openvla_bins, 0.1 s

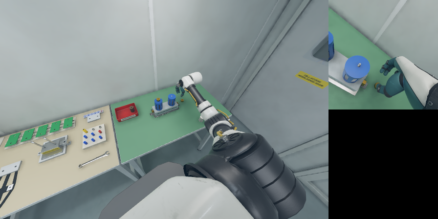R 125 -126 868, 0 64 77, -44 -69 58, 32, tips 15 23 124, 23 71 125, 6 71 125, -10 40 66, -21 39 59. Base. Head -34 50. Camera 701, 0 -64 -77

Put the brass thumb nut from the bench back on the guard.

135 132 141 127 129 130 90 127 118 131 129 133 129 128 134 130 128 128 129 128 128 129 128 128 128 128 128
